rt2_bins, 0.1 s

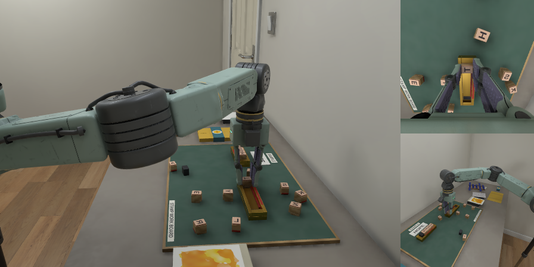R 756 163 848, 0 0 -100, 100 4 0, 23. Base. Camera 629 -546 1226, 2 94 -35, 100 -2 -1

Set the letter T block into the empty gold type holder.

0 128 128 128 128 128 128 174 128 128 128
